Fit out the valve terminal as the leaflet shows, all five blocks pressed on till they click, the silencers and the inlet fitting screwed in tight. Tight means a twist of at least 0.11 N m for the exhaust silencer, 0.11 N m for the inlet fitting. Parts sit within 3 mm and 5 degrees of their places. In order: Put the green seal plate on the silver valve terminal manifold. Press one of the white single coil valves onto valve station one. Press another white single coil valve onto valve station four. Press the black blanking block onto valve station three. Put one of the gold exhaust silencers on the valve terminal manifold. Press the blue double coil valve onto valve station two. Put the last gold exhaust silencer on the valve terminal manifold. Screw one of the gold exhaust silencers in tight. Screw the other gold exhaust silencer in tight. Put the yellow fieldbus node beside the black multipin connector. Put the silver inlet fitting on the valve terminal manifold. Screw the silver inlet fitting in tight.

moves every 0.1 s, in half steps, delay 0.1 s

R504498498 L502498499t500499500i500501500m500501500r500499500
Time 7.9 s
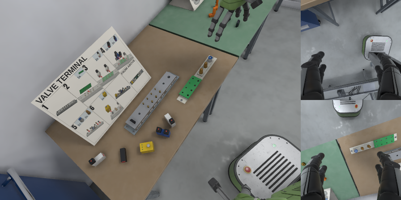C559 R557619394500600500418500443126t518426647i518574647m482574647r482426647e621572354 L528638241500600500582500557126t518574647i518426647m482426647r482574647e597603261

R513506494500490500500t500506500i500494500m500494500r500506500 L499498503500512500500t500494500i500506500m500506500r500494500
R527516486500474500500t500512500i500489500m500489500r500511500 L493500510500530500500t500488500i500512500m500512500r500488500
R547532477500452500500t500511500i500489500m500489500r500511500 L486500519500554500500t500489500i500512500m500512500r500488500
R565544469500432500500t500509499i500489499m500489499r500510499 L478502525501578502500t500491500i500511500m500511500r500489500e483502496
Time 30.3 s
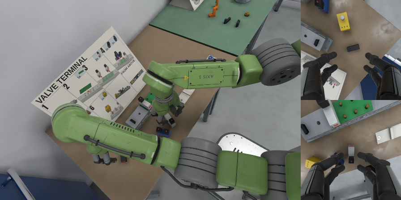C559 R491651321500600500585500553032t518476647i518524646m482524646r482476646e568598328 L439644289500600500494500400070t518543647i518457646m482457646r482543647e510604268

L499532490498478502500
L502524498
L504514499500500500500
L504506499
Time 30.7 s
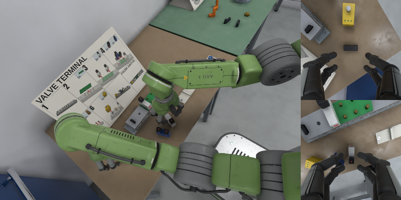C559 R491651321500600500585500553032t518476647i518524646m482524646r482476646e568598328 L437649287500600500515500401070t518543647i518457646m482457646r482543647e509609267

L502502500
hold
hold
hold
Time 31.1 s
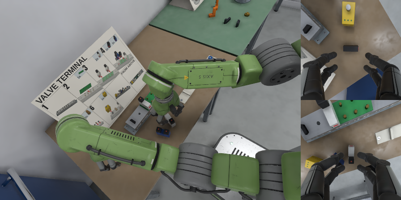C559 R491651321500600500585500553032t518476647i518524646m482524646r482476646e568598328 L437651287500600500515500401070t518543647i518457646m482457646r482543647e509609267

hold
hold
L504498501
hold
L504498501
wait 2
R504528503500502500500 L502518500500498502500
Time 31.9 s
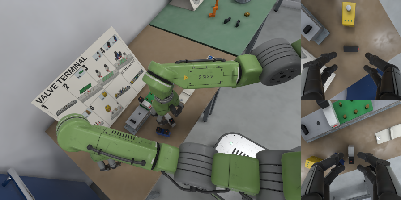C559 R491651321500600500585500553032t518476647i518524646m482524646r482476646e568598328 L437651287500600500515500401070t518543647i518457646m482457646r482543647e509609267

R505556505500504500500 L502540500
R505566505 L502554500500498500500
R501552504 L500554500500498500500
R502536502 L502546500
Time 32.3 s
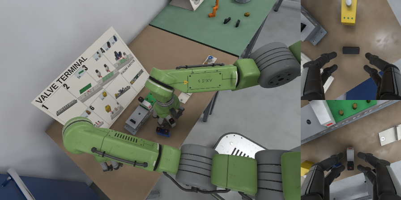C559 R492660322501600500585499552032t518476647i518524646m482524646r482476646e568602328 L437658287500600500516500401070t518543647i518457646m482457646r482543647e510613267

R504520499 L504532499
L504516499
R504502499 L504508499
hold
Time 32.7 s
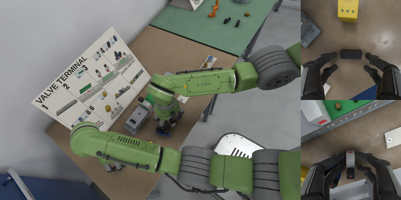C559 R492666322500600500586499552032t518476647i518524646m482524646r482476646e569604328 L437666287500600500516500401070t518543647i518457646m482457646r482543647e511616266

hold
R502498502
hold
hold
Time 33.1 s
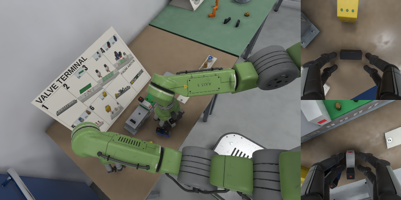C559 R492666322500600500585500552032t518476647i518524646m482524646r482476646e569604328 L437666287500600500516500401070t518543647i518457646m482457646r482543647e511617266

hold
Rt500505500i500495500m500495500r500505500 Lt500495500i500505500m500505500r500495500
Ri500490500m500490500r500509500
Rt500505500i500496500m500496500r500504500 Lt500495500i500505500m500505500r500495500
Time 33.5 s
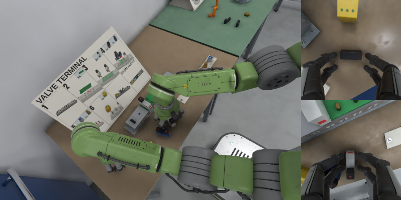C559 R492666322500600500585500552030t518477647i518523646m482523646r482477646e569604328 L437666287500600500516500401068t518542647i518458646m482458646r482542647e511617266

Rt500505500i500495500m500495500r500504500 Lt500495500i500505500m500505500r500495500
Rt500502500i500499500m500499500r500501500 Lt500495500i500505500m500505500r500495500
Rt500509497i500486495m500486495r500514495 Lt500495500i500505500m500505500r500495500
Rt500520490i500470485m500470485r500530485 Lt500495500i500505500m500505500r500495500
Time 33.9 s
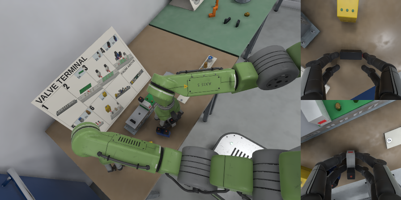C559 R492666322500600500585500552018t518483647i518517647m482517647r482483646e569604328 L437666287500600500516500401055t518535647i518464646m482464646r482536647e511616266

Rt500527485i500461476m500461476r500539476 Lt500499500i500501500m500505500r500495500
Rt500525486i500465479m500465479r500535479 Lm500505500r500495500
Rt500523488i500467481m500467481r500533481 Lm500505500r500494500
Rt500522489r500532482 Lm500505500r500494500
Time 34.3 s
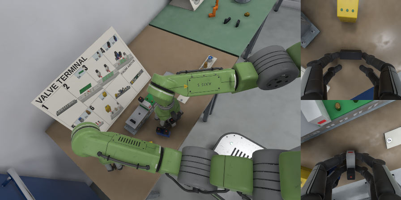C559 R492666322500600500585500552013t518485645i518514646m482515646r482485645e569604328 L437666287500600500516500401052t518534647i518465647m482470646r482530647e511616266

Ri500468482m500468482 Lm500505500r500494500
Rt500521489 Lm500505500r500494500
Lm500505500r500494500
Lm500505500r500494500
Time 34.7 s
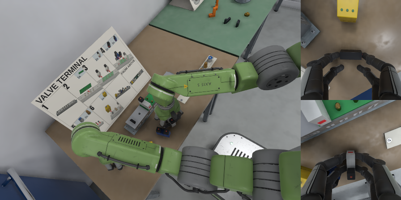C559 R492666322500600500585500552014t518485645i518515646m482515646r482485645e569604328 L437666287500600500516500401052t518534647i518465647m482476646r482523647e511616266

Lm500505500r500494500
Lm500505500r500494500
Lm500505500r500494500
Lm500505500r500494500
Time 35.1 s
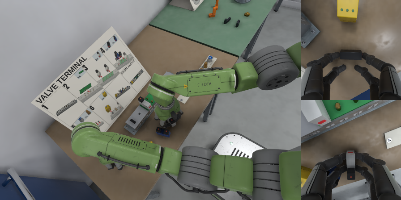C559 R492666322500600500585500552014t518485645i518515646m482515646r482485645e569604328 L437666287500600500516500401052t518534647i518465647m482481646r482516647e511616266

Lm500505500r500494500
Lm500505500r500494500
Lm500505500r500494500
Lm500505500r500495500
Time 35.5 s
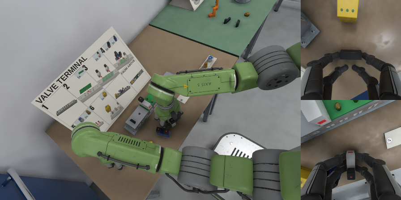C559 R492666322500600500585500552014t518485645i518515646m482515646r482485645e569604328 L437666287500600500516500401052t518534647i518465647m482487647r482509647e511616266

Lm500505500
Lm500505500
Lm500503500r500498499
Lt500485496i500521495m500519490r500479488
Lt500471490i500540485m500535476r500463474
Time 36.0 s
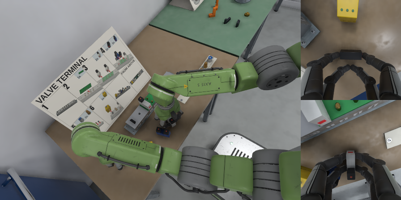C559 R492666322500600500585500552014t518485645i518515646m482515646r482485645e569604328 L437666287500600500516500401050t518533647i518467646m482493647r482505647e511616266

Lt500461483i500551474m500544462r500454460
Lt500463484m500543463
R502488502500504500500 Lt500463483i500551473m500544463
R502468502500508500500 Lt500463484
R500456512500526502500 L504486501500498500500
R495458525500556502500 L504466503
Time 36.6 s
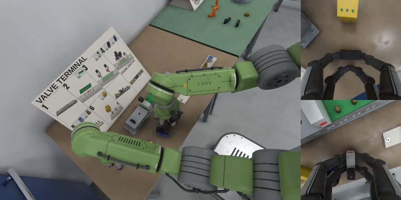C559 R492663322500600500587500550014t518485645i518515646m482515646r482485645e569604328 L437666287500600500516500401047t518530646i518467646m482494646r482503646e511617266

R491468538500584500500 L516448518498486500500
R487476542498598500500 L536438542498468500500
R488482546500604500500 L551436562500454500500
R490484546500604500500 L560440571500446500500e521478523
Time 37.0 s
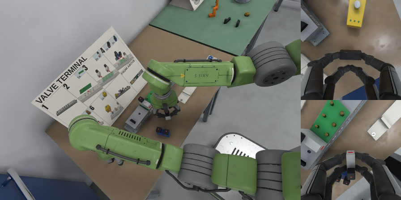C559 R489656328500600500600500500014t518485645i518515646m482515646r482485645e567603331 L440658290499600500527500404047t518530646i518467646m482494646r482503646e512614268

R490486546500606500500 L560448571500446498500
R488486544500606500500 L557454567500448498500
R488488544500606500500 L550462560502454498500
R486484546502604500500 L543464551502460500500
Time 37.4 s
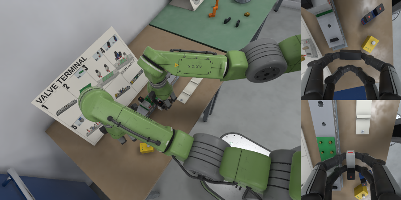C559 R487654338500600500573500432014t518485645i518515646m482515646r482485645e563603334 L451647305499600499560500420047t518530646i518467646m482494646r482503646e517610272

R488486546500606500500 L536472542500468500500
R488484546500606502500 L528478531500476498500
R489486542500600502500 L521486519500486498500
R491488540500592502500
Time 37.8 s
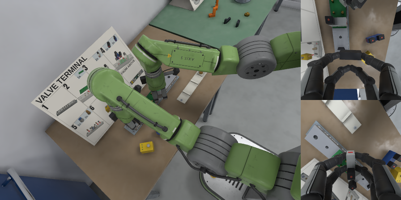C559 R483651347500600500507500400014t518485645i518515646m482515646r482485645e559603338 L458641313500600499577500436047t518530646i518467646m482494646r482503646e520607275

R492492533500580500500 L504496503500498500500
R494494529500566500500 L502498500
R495498521500548500500
R500506514500532500500
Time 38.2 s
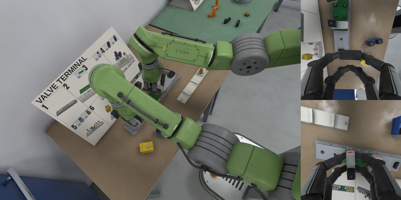C559 R481650354500600500456500410014t518485645i518515646m482515646r482485645e556602342 L459640315500600499579500439047t518530646i518467646m482494646r482503646e520605276

R501508508500518500500
R503506504
R502502500500502502500
R504502499
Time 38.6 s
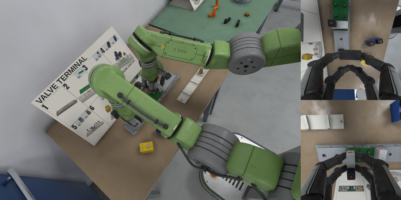C559 R480651356501600500438500421014t518485645i518515646m482515646r482485645e555603343 L459640315500600499579500439047t518530646i518467646m482494646r482503646e520606275

hold
hold
hold
R504508499502500500500
R506518499502502502500t500520490r500531483
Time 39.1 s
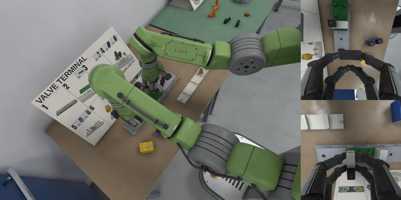C559 R480652356500600500438500421014t518485645i518515646m482515646r482485645e555604343 L459640314500600499579500439047t518530646i518467646m482494646r482503646e520606275

R506522499
R504518499
R502518500
R502522500
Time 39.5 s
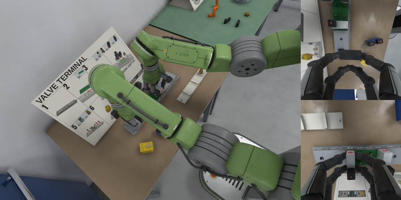C559 R481656356499600501437501422014t518485645i518514646m482515646r482485645e556606342 L459640314500600499579500439047t518530646i518467646m482494646r482503646e520605275

R502522500
R504526499t500522489i500467481m500467481r500533481
R504528499t500524487i500466479m500465479r500535479
R504526499t500525486i500464478m500464478r500537478
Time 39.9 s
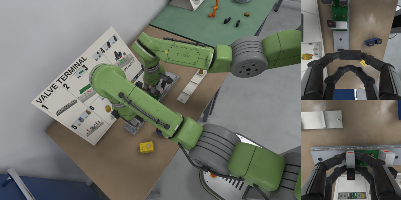C559 R481657356498600501437500422013t518485645i518514645m482514645r482485645e556606342 L460640314500600499579500439047t518530646i518467646m482494646r482503646e520606276

R504514499t500527486i500463477m500463477r500538477
R504504499t500529484i500460474m500459473r500542473
R504498499t500531483i500458472m500458471r500543471
R504494497 Lt501464485i499552473
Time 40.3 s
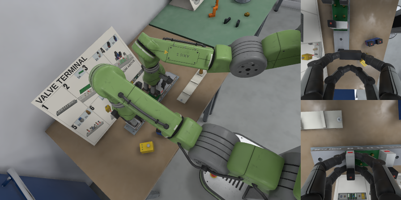C559 R481657356499600501437500422013t518485645i518514645m482514645r482485645e556606342 L459640315500600499579500439047t518530646i518467646m482494646r482503646e520606276

R504492497
Rt500530483
Ri500459472m500459472r500542472
hold
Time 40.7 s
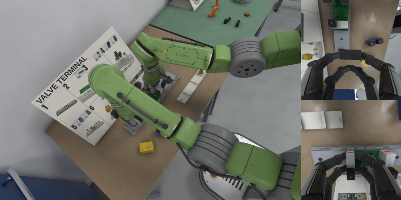C559 R481657356500600501437501422013t518485645i518514645m482514645r482485645e556606342 L459641315500600499579500439047t519530646i518467646m482494646r482503646e520606275

Rt500523489i500468482m500468482r500533482
R502494498t500508497i500488496m500488496r500512496
Rt500499500i500500501m500500501r500500501
Rt500499500i500501500m500501500r500499500
R502492500t500499499i500501499m500501499r500499499
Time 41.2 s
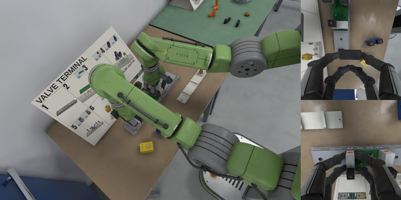C559 R481657356499600501437500422017t518482646i518515646m482515646r482483647e556606342 L459640315500600499579500439047t519530646i518467646m482494646r482503646e520605275

R504474499t500499499i500502499m500502499r500499499
R506450501500496500500t500498499i500503499m500503499r500499499
R521428507500478500500i500502500
R541420517500454500500t500499501i500504501m500504501r500498500 L504498503
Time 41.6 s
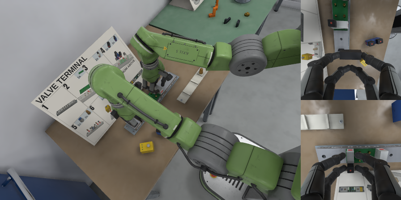C559 R481650356499600501439500420021t518480645i518517645m482518645r482481646e556605342 L459640314500600499579500439047t519530646i518467646m482494646r482503646e520605275

R564440528502424498500t500499501i500504501m500504501r500497500 L513496522
R581470536502402498500t500498501i500504501r500497501 L522496547
R592492540501392496500t500498501m500502501 L535498580
R594498542501390496500 L544500603
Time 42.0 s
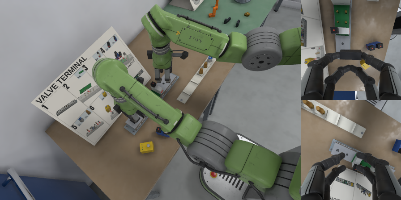C559 R494640362498600501491501400027t518478646i518521646m482522646r482478646e565601343 L462640321500600499579499439047t519530646i518467646m482494646r482503646e520605277

R592502542501388496500r500499500 L549502615
R592502540501386496500 L549510611
R592502538501388496500 L537528584
R592500538502388498500 L525544551
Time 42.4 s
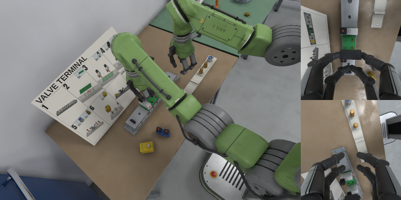C559 R512640370498600501564502423029t518477646i518522646m482522647r482477646e581599344 L471642343500600498579499439047t519530646i518467646m482494646r482503646e519606289

R592500538500388498500 L513546522
R590502537502388498500 L505538505
R585508535501394496500 L499524496
R579516534501404496500 L499514496
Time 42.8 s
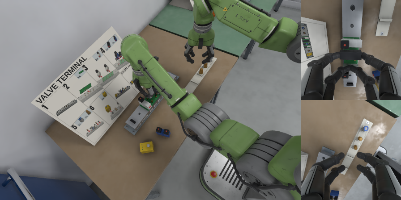C559 R530640378498600500599502490029t518477646i518522646m482522647r482477646e595597342 L473651348500600499579499439047t519530646i518467646m482494646r482503646e520612293

R560532526500426498500
R543544517500450498500
R521544507500474498500
R508536501e498554502 Le509462489
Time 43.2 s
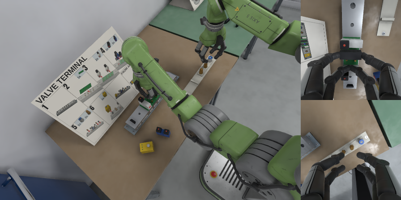C559 R541646383499600499593501536029t518477646i518522646m482522647r482477646e602601340 L473652348500600499579500439047t519530646i518467646m482494646r482503646e520614292

R502522498
R500512498
hold
hold
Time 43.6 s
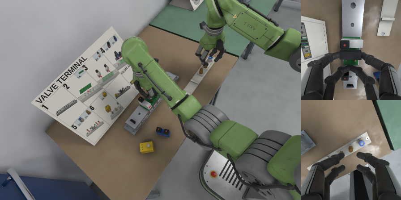C559 R541651383500600499593501538029t518477646i518522646m482522647r482477646e602608340 L473652348500600499579500439047t519530646i518467646m482494646r482503646e520614292

hold
hold
hold
L499500496t499464485i501552472
hold
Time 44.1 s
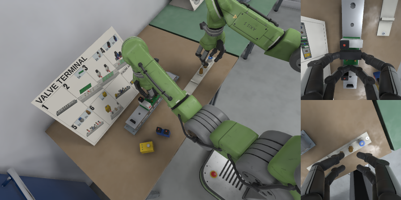C559 R541651383500600499593501537029t518477646i518522646m482522647r482477646e602608340 L473652348500600499579500439047t519530646i518467646m482494646r482503646e520614292

hold
hold
R504524497502500500500t500501500i500499500m500497499r500502500 L502504498498502502500
R503546496t500507498i500491498m500490497r500509498 L501512496497504504500
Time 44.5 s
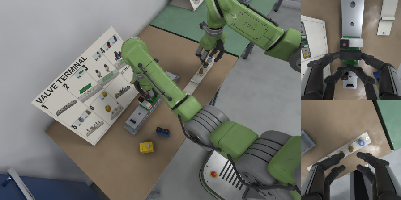C559 R541651383499600499593501537029t518477646i518522646m482522647r482477646e602608340 L473652348500600499579500439047t518530646i518468646m482494646r482503646e520614292

R501552496t500502500i500498500m500497500r500502500 L502518498
R500542498502500500500t500507498i500490497m500491497r500509497 L502518498
R500528500t500497501i500504501m500505501r500497501 L502518500
R502516498m500505501 L502520498
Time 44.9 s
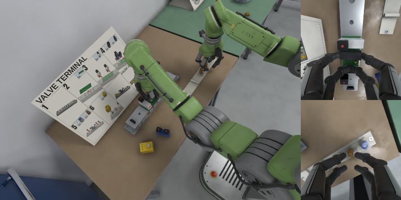C559 R541661383500600500593499538016t518483645i518515645m482515645r482484645e603613339 L473656348498600498578500437047t518531646i518468646m482494646r482503646e521615292

Ri500506502 L501524496i501551473
L500526498
hold
Lt501463484i500550475
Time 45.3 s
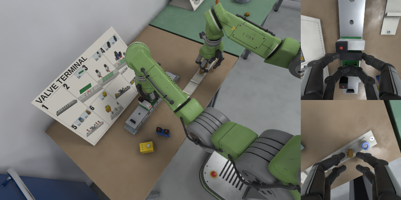C559 R541662383500600501593500537026t518479646i518521646m482521646r482480646e603614339 L473658348498600499578501437047t518531646i518468645m482494646r482503646e521617291

L499508496
L502500498
L502494498
L502490498
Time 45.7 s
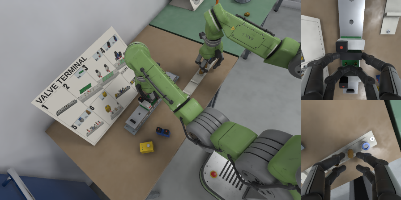C559 R541663383500600501593500537026t518479646i518521647m482521646r482479646e603614339 L473658348498600498578500437047t519531646i518468645m482494646r482503646e521617291

L502490498
L502490498
hold
hold
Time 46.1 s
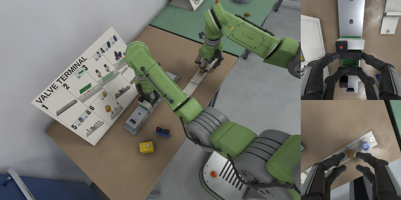C559 R541663383500600501593500537026t518479646i518521647m482521646r482479646e603614339 L473657347498600497578500437047t519531646i518468646m482494646r482503646e521617291

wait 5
Rt500505500i500495500m500496500r500504500 Lt500480494i500529491m500526485r500474484
L502494498t500499500i500501500m500501500r500499500
Rt500505500i500495500m500496500r500504500 L502492498t500501500i500499500m500499500r500501500
Rt500505500i500495500m500496500r500504500 L502488498t500501500i500499500m500499500r500501500
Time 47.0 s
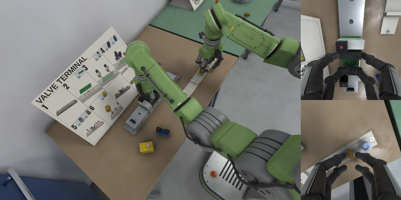C559 R541663383500600501593500537018t518483646i518517647m482518646r482482646e603614339 L473657347497600498578500437050t519532646i518466646m482492647r482504647e521616291

Rt500505500i500495500m500496500r500504500 L502476498t500501500i500499500m500499499r500501499
Rt500505500i500495500m500496500r500504500 L501462494t500502500i500498500m500499499r500502499
Rt500499500i500500499m500496500r500504500 L505442477500494500500t500508500i500492500m500488500r500512500
Ri500500499m500496500r500504500 L512436452500490500500t500513500i500487500m500477500r500523500
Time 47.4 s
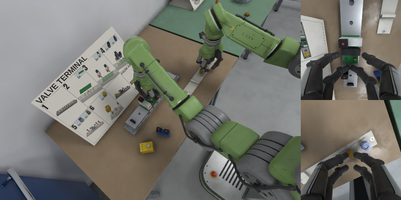C559 R541662383500600501593500537012t518487647i518514647m482514646r482486646e603614339 L473652347498600498578501437053t519534646i518465646m482491646r482506646e521614292

Rm500496500r500504500 L519450417500482498500t500515500i500485500m500469500r500531500
Rm500496500r500505500 L524472390502478498500t500509500i500491500m500476500r500527500
R501498496m500496500r500505500 L528490375501474496500t500503500i500497500
R499498496500500500500m500495500r500505500 L526500376499474496500t500498500i500501500m500494500
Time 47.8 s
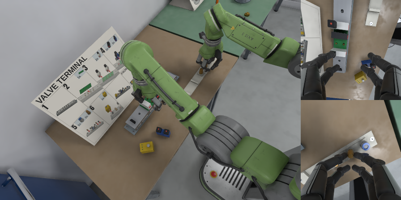C559 R541663383500600501593500537014t518485647i518515646m482509646r482492647e603614339 L477642330498600500585502448083t519549646i518451647m482461646r482537647e526608281

Rm500495500 L524506388499476496500t500496500i500503500
R500498502t500505498i500494498m500495497r500505497 L521512402500480498500t500495500i500504500r500502500
R502486502t500510496i500488495m500489494r500511494 L517524427498484498500t500496500i500505500
R500472500t500511496i500486495m500487493r500514493 L513532448498488498500i500504500
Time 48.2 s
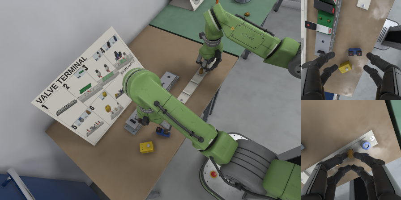C559 R541662383500600500593500537012t518486646i518514646m482507646r482494646e603614339 L481643308499600502592501462076t519545646i518454647m482458646r482542647e537609266

R494456497500494500500i500486495 L509534473
R485446494500484500500 L504530487
R464442489500464500500 L502520498
R441446484500444500500i500486494 L500510498
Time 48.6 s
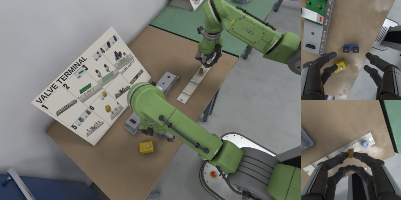C559 R539653382500600501590500544010t518487646i518513646m482506646r482495646e601610340 L482649303500600501594500465071t519544646i518457647m482458646r482543647e541614262

R422454478500428500500
R414458475500420500500t500510496i500485494m500486493r500514493
R416462473498420500500i500485493r500515492
R420466474498424500500
